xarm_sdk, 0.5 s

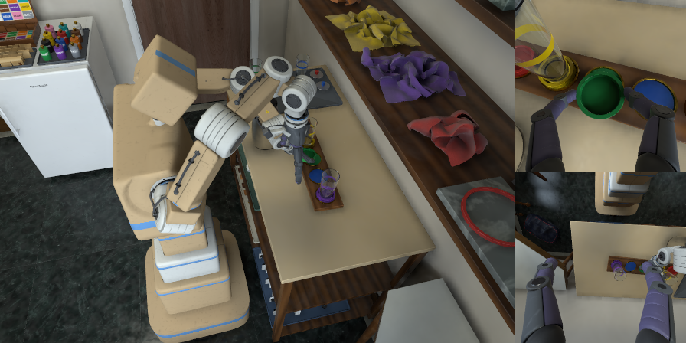R 367 -181 433, 0 0 -100, 0 100 0, 126, tips 0 -74 146, 0 74 147. L 573 137 65, 65 18 -73, 26 -97 0, 67, tips 0 42 146, 0 -42 147. Base. Camera 99 -821 1205, 16 62 -77, 97 -24 2
right.set_servo_cartesian([367.5, -181.4, 432.8, -180.0, -0.1, -180.0])
right.set_gripper_position(850)
right.move_thumb(0.0, -74.4, 146.1)
right.move_index(0.0, 73.7, 146.7)
left.set_servo_cartesian([572.6, 136.6, 64.7, -179.8, -42.7, 15.0])
left.set_gripper_position(452)
left.move_thumb(0.0, 42.1, 146.0)
left.move_index(0.0, -41.6, 146.5)
base.move(0.0, 0.0, 0.0)

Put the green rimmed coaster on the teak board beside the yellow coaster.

right.set_servo_cartesian([367.6, -181.3, 432.7, -180.0, -0.1, -180.0])
right.move_index(0.0, 73.6, 146.8)
left.set_servo_cartesian([601.1, 138.2, 40.2, -179.8, -42.8, 14.5])
left.set_gripper_position(354)
left.move_thumb(0.0, 27.0, 144.0)
left.move_index(0.0, -20.3, 143.6)
base.move(0.2, -0.1, 0.0)
